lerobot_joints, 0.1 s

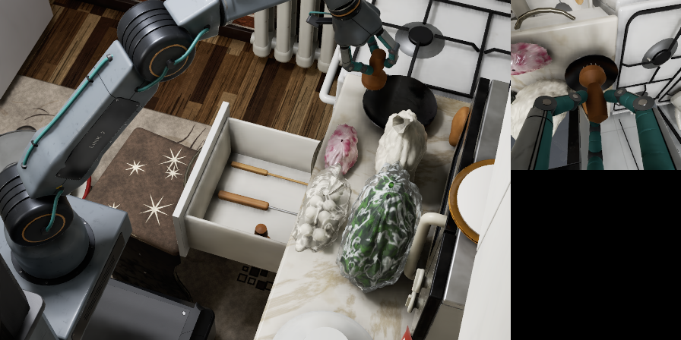R joints 43 40 55 -38 75 -21, 521 -515 525, 9 -45 -89, 78 -53 35, 28, tips 0 -22 146, 20 11 145, -19 9 146. Torso joints 380. Camera -507 -623 1703, 51 18 -84, 32 -95 -1
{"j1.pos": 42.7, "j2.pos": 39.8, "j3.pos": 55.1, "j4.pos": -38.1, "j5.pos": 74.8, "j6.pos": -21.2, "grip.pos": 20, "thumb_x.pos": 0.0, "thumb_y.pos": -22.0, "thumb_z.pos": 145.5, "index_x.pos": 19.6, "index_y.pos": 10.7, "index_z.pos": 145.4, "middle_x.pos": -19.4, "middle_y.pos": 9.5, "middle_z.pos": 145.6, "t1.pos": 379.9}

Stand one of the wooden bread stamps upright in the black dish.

{"j1.pos": 46.5, "j2.pos": 47.4, "j3.pos": 42.1, "j4.pos": -31.2, "j5.pos": 77.3, "j6.pos": -40.7, "grip.pos": 9, "thumb_x.pos": 0.0, "thumb_y.pos": -15.0, "thumb_z.pos": 142.5, "index_x.pos": 9.9, "index_y.pos": 3.9, "index_z.pos": 140.6, "middle_x.pos": -12.8, "middle_y.pos": 5.9, "middle_z.pos": 143.1, "t1.pos": 379.9}
